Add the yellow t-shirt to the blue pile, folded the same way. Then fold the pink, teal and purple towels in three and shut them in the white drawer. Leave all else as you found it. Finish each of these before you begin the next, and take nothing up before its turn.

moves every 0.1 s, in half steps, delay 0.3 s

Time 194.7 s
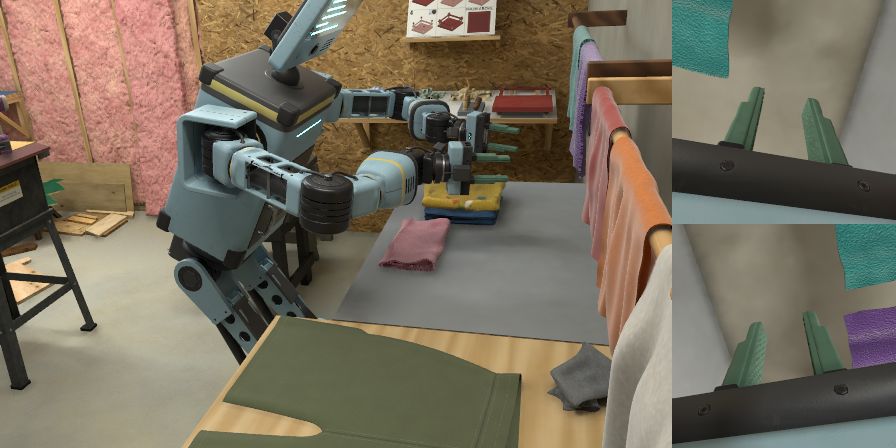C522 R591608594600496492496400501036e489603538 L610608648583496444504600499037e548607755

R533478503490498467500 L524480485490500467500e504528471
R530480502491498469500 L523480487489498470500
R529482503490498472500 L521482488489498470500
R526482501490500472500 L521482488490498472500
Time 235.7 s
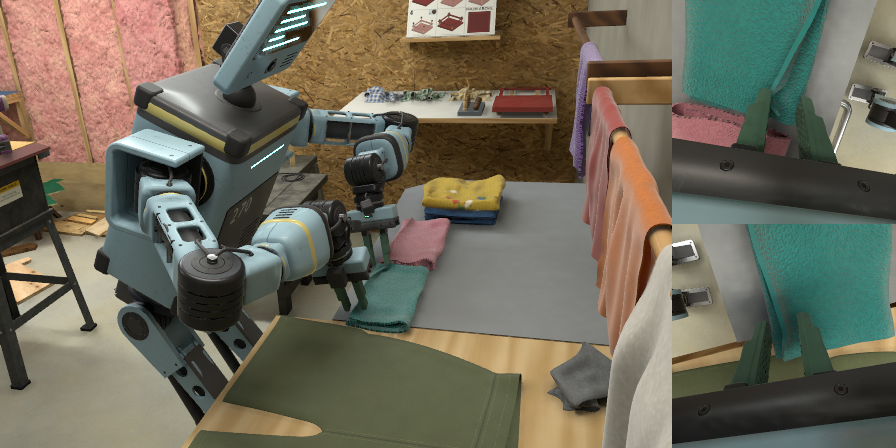C522 R497659539521596517594485470026e445605465 L512659586508596474406516530025e535605672

R485486505503500514500e509486501 L485488505505500513500
R497478503 L496480501503500508500
R506468498 L506466498
R509456497 L509456497500500500503
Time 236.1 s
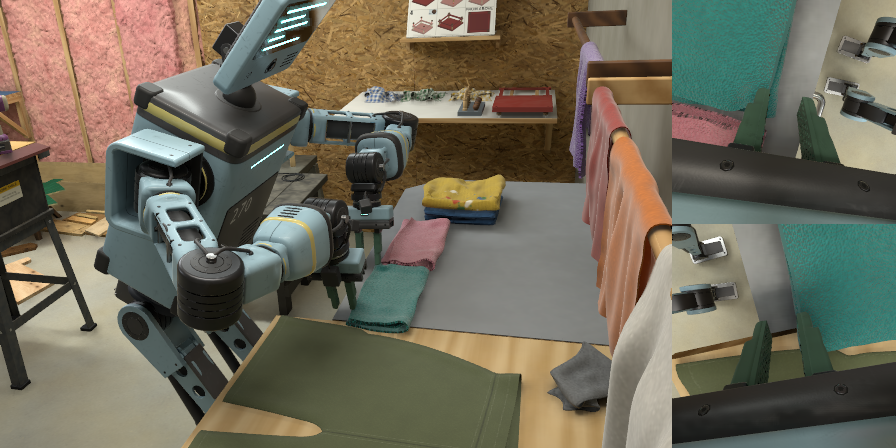C522 R491657541508597521595499469029e445603465 L506657588495597478405502530028e535604672

R515452495498500494500 L515452495498500494500
R521454495497500486503 L522454496495500487500
R528456490494500477500 L534456499492502477500
R538458487491500469500 L546456503487502471500
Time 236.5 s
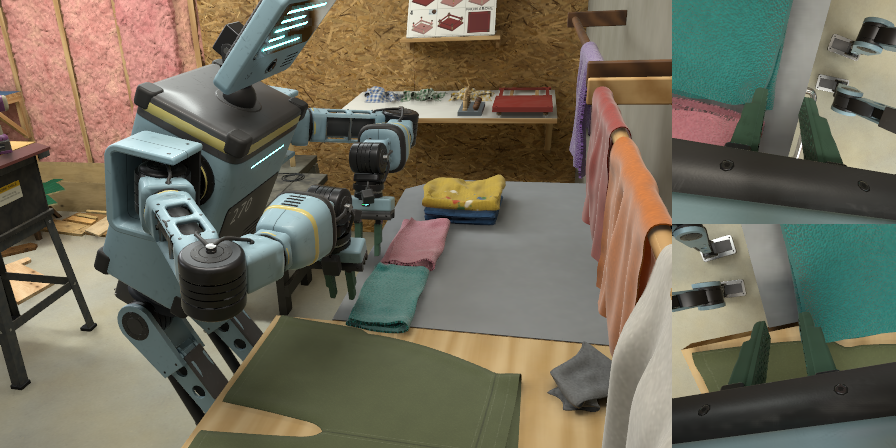C522 R493650540508597521595499469029e446599465 L508650587494597478405501530031e536599672

R548458485490500467500 L556456508487502469500
R553458483491502469500 L564458513489502468503
R557460480491502469500e499480498 L571458515489502468500e488474545
R560460479491500469503 L576458517489502470500
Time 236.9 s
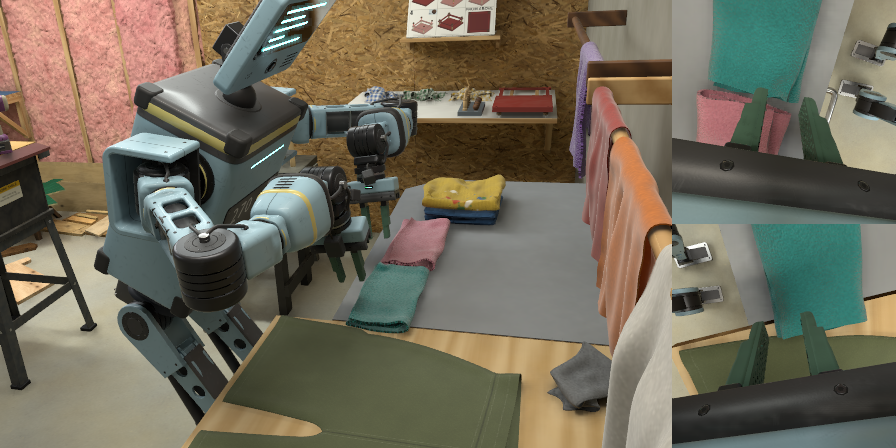C522 R501639537529594515593476470032e446595464 L518639587514594470408523530031e535594677

R564460477492500471500 L582460522490502472500
R567462478492502473500 L585462523491502474500
R567464478492502473500 L585462523491502474500
R564464477493500475500 L585464523491500476503
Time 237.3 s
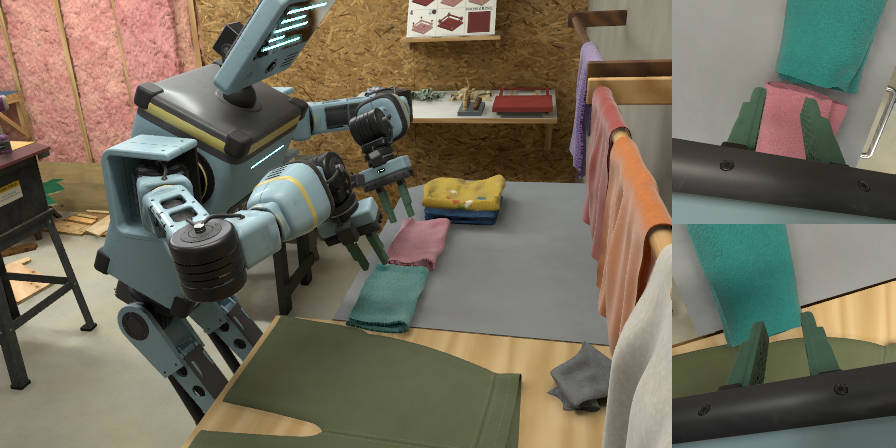C522 R514630533549587509585455472035e446592464 L534630591534586462416546529034e532589687

R562466478494500477500 L581466524492500477500
R561468480495500479500 L578470523493502479500
R555472481495500480500e508494504 L574472523491502482500e481496530
R547476483494502483500 L564474520492500484500
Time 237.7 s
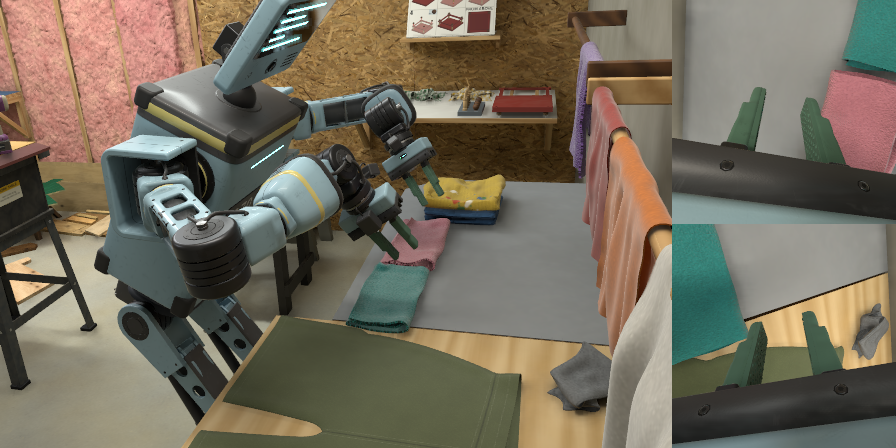C522 R528623528564576505575439474035e447592465 L552622596548576457426562526037e528589697

R528484490496502489500 L536484513
R509496497 L512496504499500496500
hold
hold
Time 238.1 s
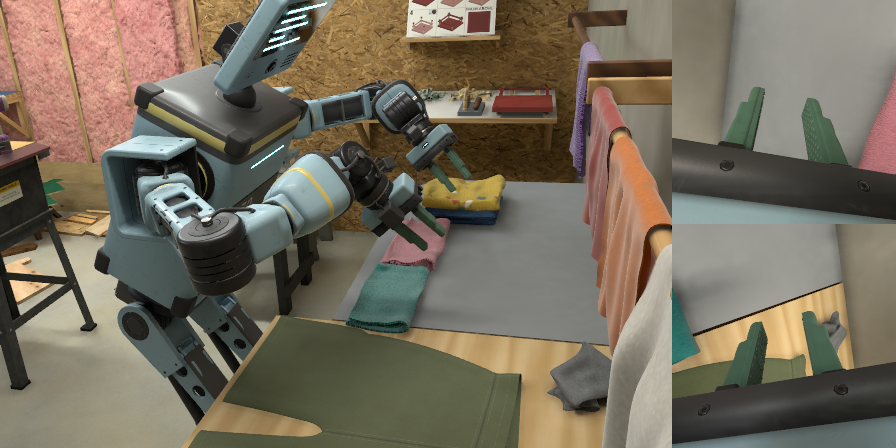C522 R538618524573569501567430476035e449591465 L565617600556568453433571524037e525589702

R500500500
hold
hold
L497502499
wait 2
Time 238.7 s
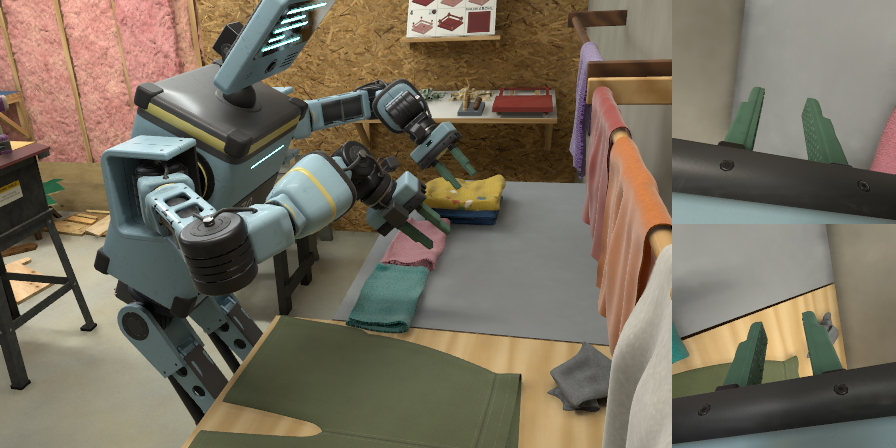C522 R538618524573568501566429476035e449591465 L565617600556568453434571524037e525589702

hold
R511498502498500494500 L509498495498500494500
R521496505495500487500 L518496490495500487500
R528494507493498481500 L522494486493500481500
R531492508493498479500 L524492485493500479500
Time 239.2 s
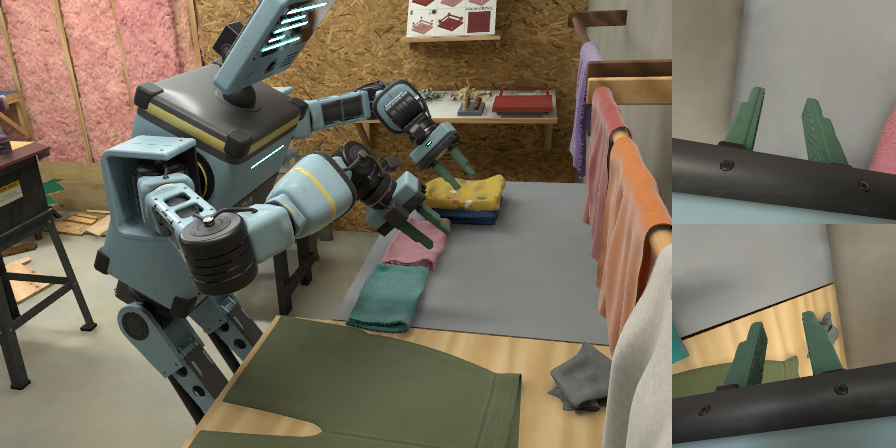C522 R539618524574568501566429476035e450592466 L565617600556568453434571523037e525589702

R532492508492500477500 L524492483494500477500
R535490509493500475500 L527492482491500476500
R539490507492500471500 L531490480491500474500
R541490507489500470500 L531488480490500472500
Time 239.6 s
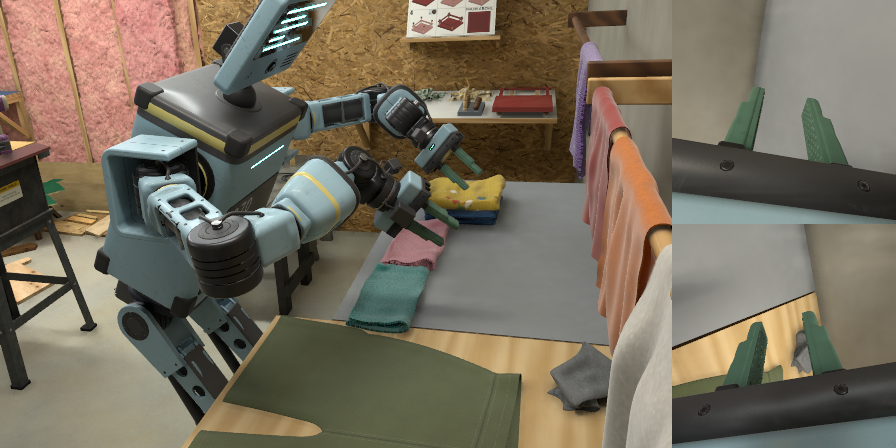C522 R545616526582557498556419481035e453594467 L570616597565557450445581520037e526592701

R541488509489500470500 L531488480489500470500
R543484506489500470500e518520515 L533486480489500468500
R543484508489500468500e518522515 L533484480489500468500
R543482506490500465500 L533484480488500466500
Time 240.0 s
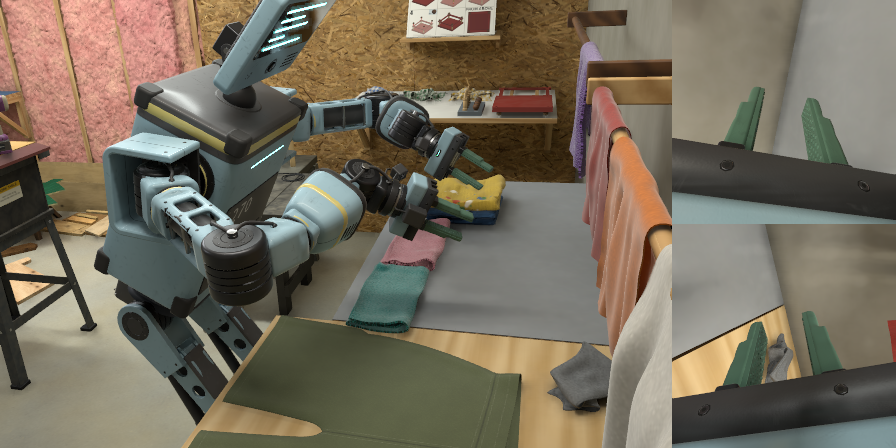C522 R553614527592538495538408487035e456600470 L576614592575539446462592514037e527597698

R541486507490500465500 L532484478488500466500e505532479
R542482504488500466500 L532482478488500466500
R542480504488498466500 L531482480488498466500
R540480505490498465500 L529482481490498465500
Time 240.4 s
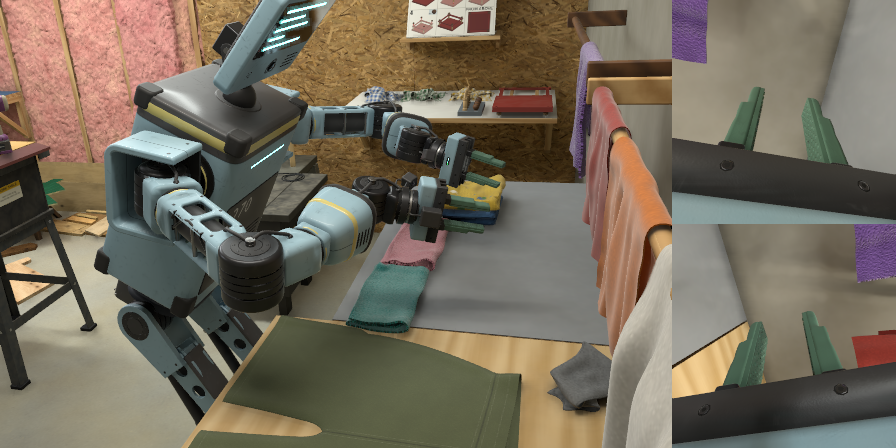C522 R563610529599515493514401495035e460606474 L584611588581515444485599505037e528604694

R537480504490498465500 L529482481490498465500
R537480504488498466500e518528527 L527482482488498466500
R536480504488498466500e521524529 L526482482489500468500
R533480503490498467500e521524531 L526480482490500467500
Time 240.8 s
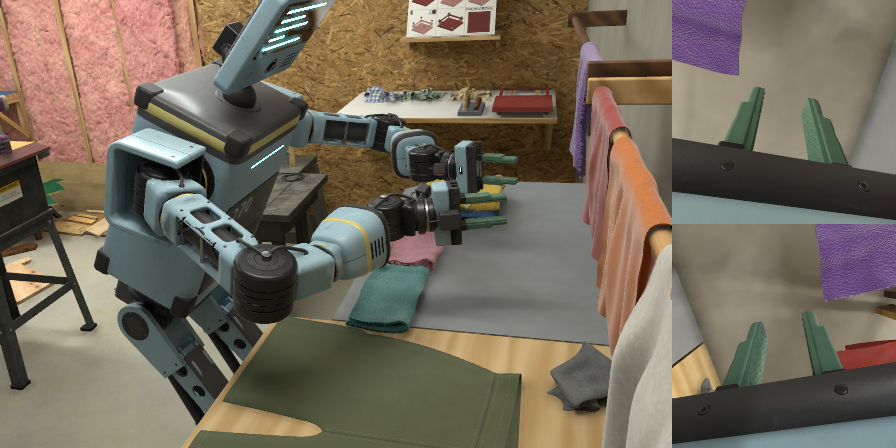C522 R572606530599489493489401503035e464613479 L591606583582489444511599497037e529613688

R532480501491500469500e522522532 L524482485491498469500
R530480502491500469500 L522480486491498469500
R528482501490498472500 L521482486490498472500
R525482499491498476500 L519482487491498474500
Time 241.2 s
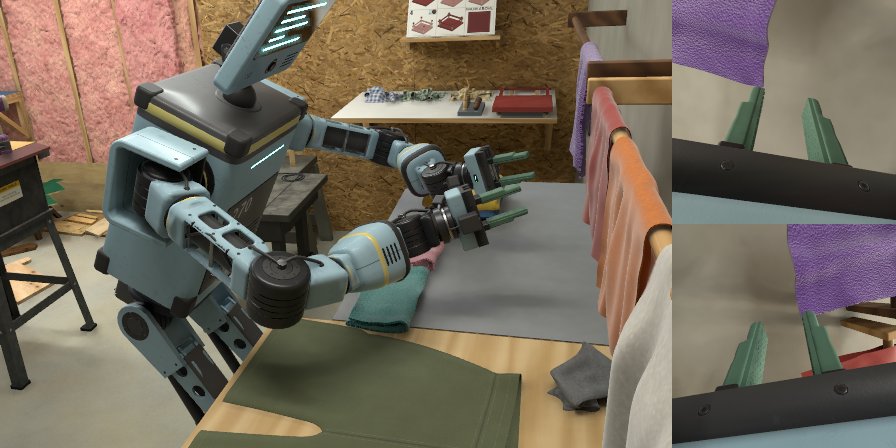C522 R580601530593462496463408512035e469618486 L597602579576463447537592488037e529620680

R523484500492500477500 L515484488493500475500e508498463
R522486501492500477500 L514486491495500479500
R519486500493500479500 L514486491493498481500
R515488499497498484500 L512490492494498483500
